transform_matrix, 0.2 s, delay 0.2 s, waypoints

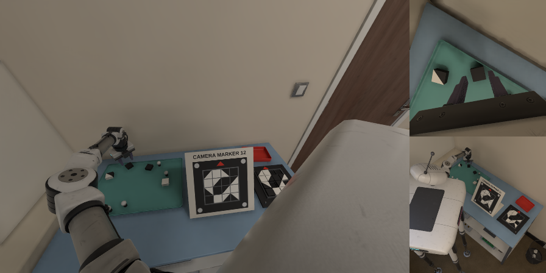R 966 -68 61, 21 3 -98, 18 -98 0, 47. Base. Head -40 37. Camera 236 -56 663, 61 -52 -60, -65 -76 0
matrix: 0.962 0.180 0.205 0.966 0.177 -0.984 0.034 -0.068 0.208 0.003 -0.978 0.061; gripper: 0.047
base: 0.000 0.000 0.000
head: -0.706 0.645

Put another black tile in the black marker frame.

matrix: 0.961 0.186 0.204 0.967 0.183 -0.983 0.036 -0.068 0.207 0.002 -0.978 0.034
head: -0.696 0.646
